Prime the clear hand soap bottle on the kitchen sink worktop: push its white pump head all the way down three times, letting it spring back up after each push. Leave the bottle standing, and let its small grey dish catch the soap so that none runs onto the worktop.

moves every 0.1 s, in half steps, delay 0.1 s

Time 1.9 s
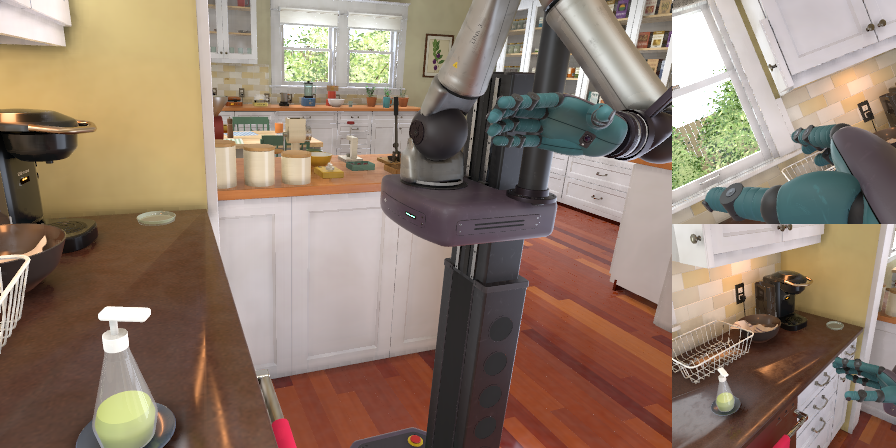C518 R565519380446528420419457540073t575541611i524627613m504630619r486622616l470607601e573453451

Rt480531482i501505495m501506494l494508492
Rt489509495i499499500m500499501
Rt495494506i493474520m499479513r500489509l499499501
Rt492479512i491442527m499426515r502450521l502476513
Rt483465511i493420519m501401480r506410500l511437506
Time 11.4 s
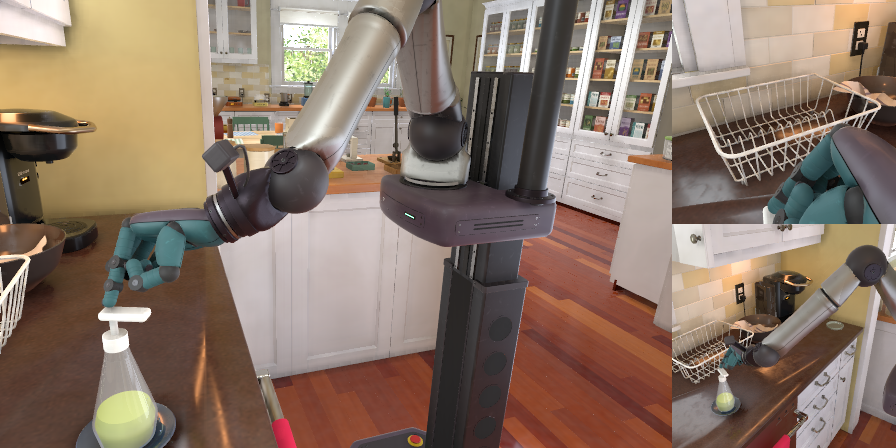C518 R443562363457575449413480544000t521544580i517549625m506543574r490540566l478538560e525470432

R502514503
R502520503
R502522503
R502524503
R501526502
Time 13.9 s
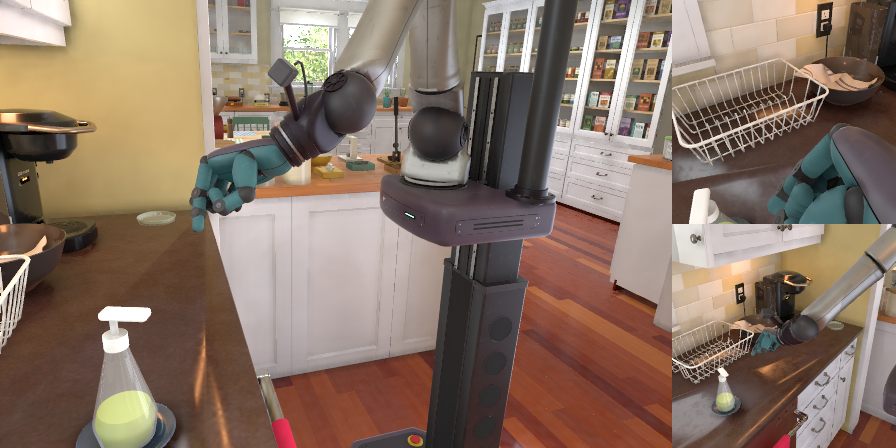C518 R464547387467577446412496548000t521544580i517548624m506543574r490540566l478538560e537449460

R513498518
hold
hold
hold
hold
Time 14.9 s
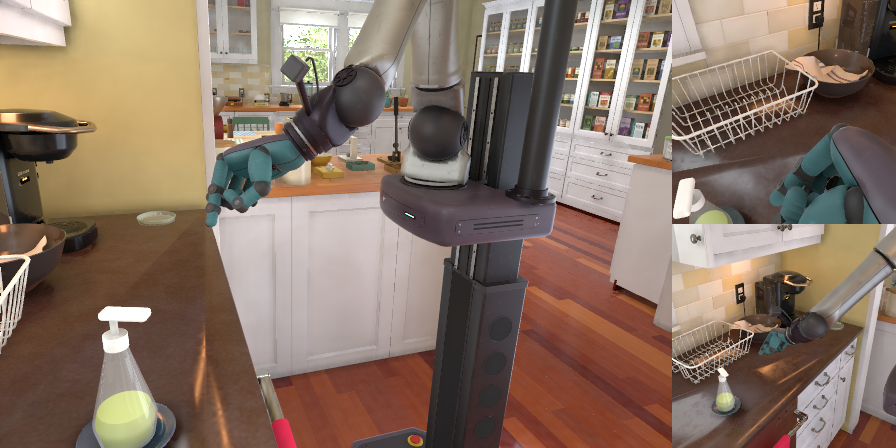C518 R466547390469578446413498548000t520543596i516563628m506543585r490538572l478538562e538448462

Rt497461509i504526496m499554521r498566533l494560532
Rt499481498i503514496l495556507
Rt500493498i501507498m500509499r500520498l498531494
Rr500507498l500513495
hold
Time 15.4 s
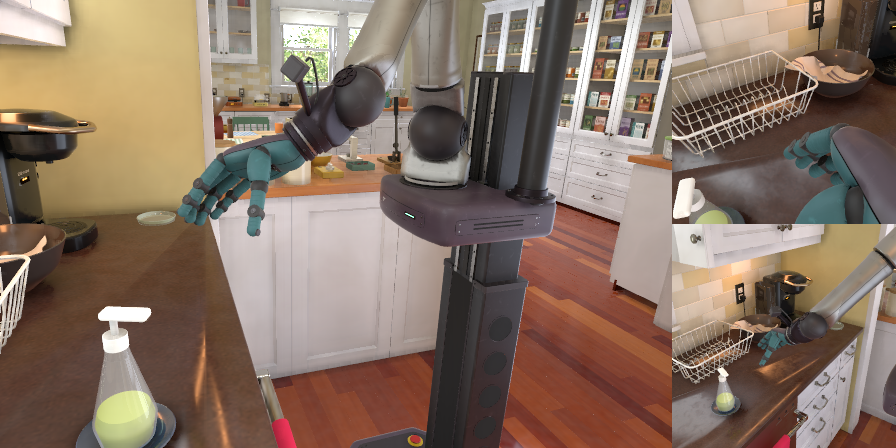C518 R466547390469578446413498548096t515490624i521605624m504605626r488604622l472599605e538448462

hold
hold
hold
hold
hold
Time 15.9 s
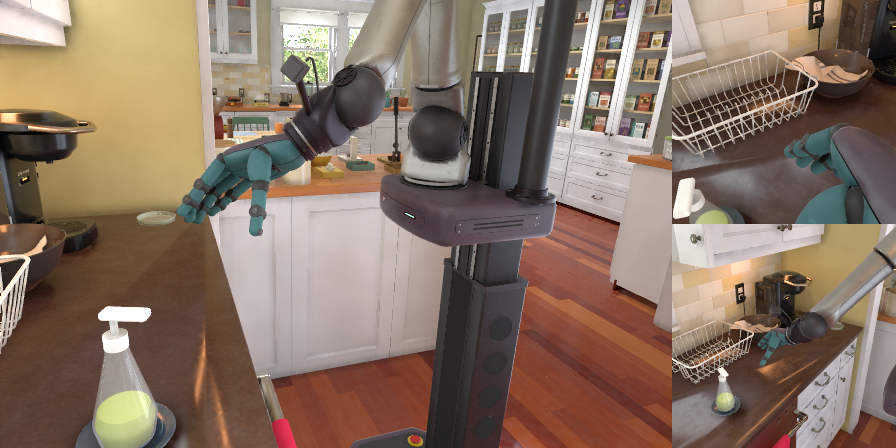C518 R466547390469578446413498548096t515488623i521606624m504606626r487607621l472604602e538448462

hold
hold
hold
hold
hold
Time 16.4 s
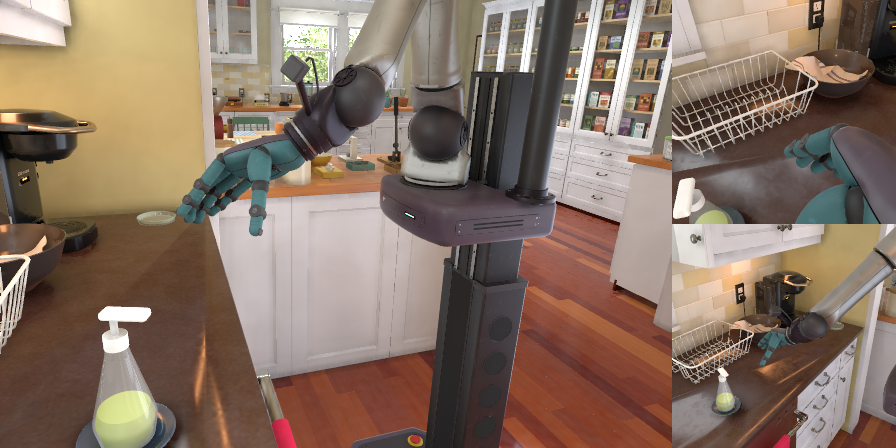C518 R466547390469578446413498548096t515488623i521606624m504606626r487607621l472604602e538448462

hold
hold
hold
hold
hold
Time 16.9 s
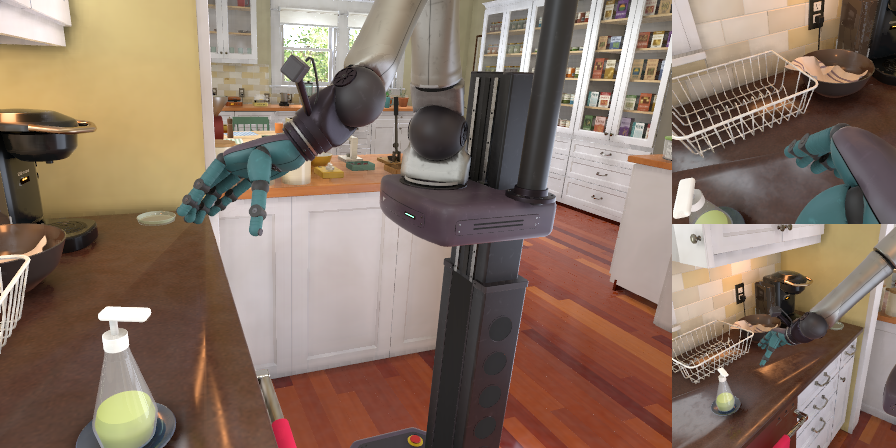C518 R466547390469578446413498548096t515488623i521606624m504606626r487607621l472604602e538448462

hold
hold
hold
hold
hold
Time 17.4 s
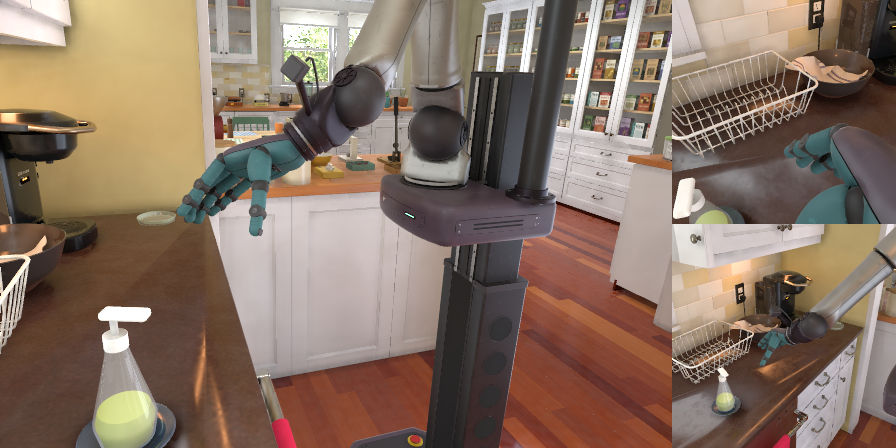C518 R466547390469578446413498548096t515488623i521606624m504606626r487607621l472604602e538448462

done
